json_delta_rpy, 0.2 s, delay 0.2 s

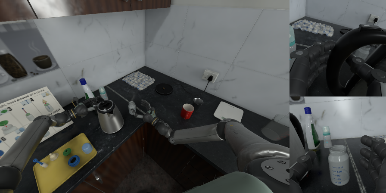R 653 -131 115, 86 49 12, 49 -87 0, 79, tips 0 -49 145, 23 48 147, 0 48 147, -23 48 147. L 746 133 147, 46 -88 -9, -87 -47 18, 26, tips 0 22 144, 23 -13 146, 0 -21 146, -23 -25 147. Base. Head -17 42. Camera 137 -24 692, 71 -22 -67, -29 -96 0

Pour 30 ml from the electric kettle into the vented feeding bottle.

{"right": {"position": {"x": -0.2, "y": -0.3, "z": 0.1}}, "left": {"position": {"x": -0.9, "y": -0.3, "z": -0.5}, "rotation": {"roll": 1.6, "pitch": -2.2, "yaw": 0.1}, "grip": 0.08}}
